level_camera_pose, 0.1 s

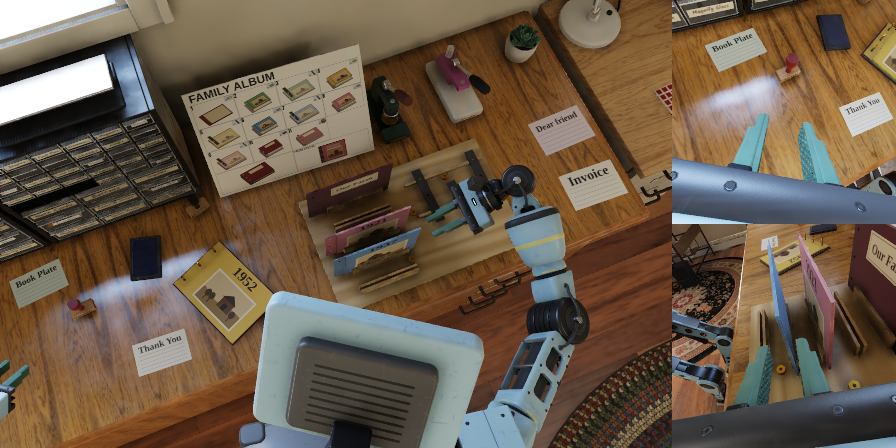R 223 1298 441, -83 46 -32, -36 1 93, 26. L -654 1241 113, 15 79 59, 97 -1 -23, 32. Base. Camera 1435, 0 95 32, 100 0 0
R556824360417546468464501593026 L336810278515579559597499477032 B500500500

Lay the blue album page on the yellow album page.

R554828360418547468464500593026 L337810278
